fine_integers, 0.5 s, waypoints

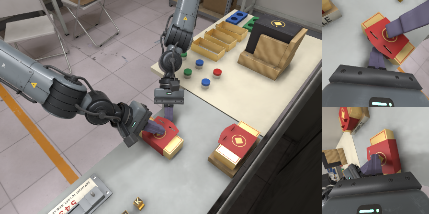R 469 -183 66, 42 59 -69, -6 -74 -67, 0. L 459 -130 21, 46 -54 -71, -76 -65 0, 0. Camera 729 -435 611, -45 45 -77, 73 69 -2
46922,-18251,6571,-23712,2706,-4985,0,45883,-12964,2128,23996,-11095,9900,0

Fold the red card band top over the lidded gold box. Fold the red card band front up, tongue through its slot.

47006,-17922,6393,-23715,2711,-4993,0,45876,-12944,2126,23993,-11083,9895,125
